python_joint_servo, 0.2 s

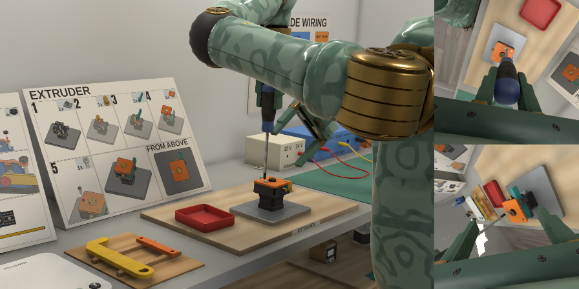R joints 46 43 -29 109 -118 91 34, 499 -145 148, 15 75 -65, -27 -60 -75, 90. L joints 108 0 -79 75 -132 129 132, 485 -50 257, 1 0 -100, 98 21 1, 29. Torso joints 289. Base. Camera -304 951 450, 66 -71 -22, -73 -69 4
right.servo_j([0.802, 0.747, -0.500, 1.897, -2.059, 1.586, 0.600])
right.gripper.move(0.090)
left.servo_j([1.877, 0.007, -1.371, 1.309, -2.301, 2.256, 2.296])
left.gripper.move(0.029)
torso.move(0.289)
base.move(0.000, 0.000, 0.000)

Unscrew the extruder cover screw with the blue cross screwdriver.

right.servo_j([0.799, 0.747, -0.501, 1.895, -2.059, 1.584, 0.598])
left.servo_j([1.892, 0.012, -1.394, 1.309, -2.255, 2.222, 1.965])
left.gripper.move(0.000)
torso.move(0.290)
